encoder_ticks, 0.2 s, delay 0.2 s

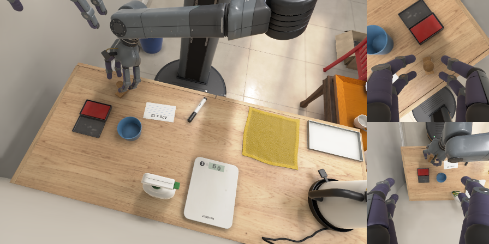R joints 115 60 -90 91 -77 111 124, 561 -276 1300, 0 0 -100, 0 100 0, 151, tips 22 -87 176, 22 87 176, -22 87 176, -22 -87 176. L joints 91 4 -106 92 -112 60 -29, 495 -243 934, 34 -25 -91, -59 -81 0, 58, tips 22 39 176, 22 -38 176, -22 -38 176, -22 38 176. Torso joints 709. Camera 903 63 1625, -40 -3 -92, -23 97 7
3353,2732,1028,3084,1176,3315,3454,151,22,-87,176,22,87,176,-22,87,176,-22,-87,176,3078,2089,847,3094,769,2736,1715,58,22,39,176,22,-38,176,-22,-38,176,-22,38,176,709

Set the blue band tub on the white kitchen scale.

3369,2732,1007,3085,1184,3308,3452,151,22,-87,176,22,87,176,-22,87,176,-22,-87,176,3112,2156,858,3111,808,2739,1682,105,22,62,176,22,-62,176,-22,-62,176,-22,62,176,709
